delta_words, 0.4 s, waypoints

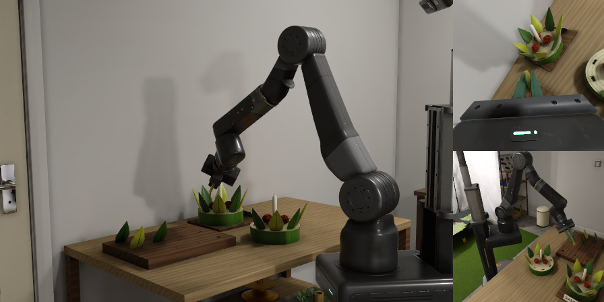R -44 347 1902, -24 59 77, 89 45 -6, 9. Base. Camera 533, 0 13 99, 100 1 0

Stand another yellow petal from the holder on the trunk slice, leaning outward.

R right 79 up 26 away 38 tipaway 4 ccw 26 tipright 3 close 2
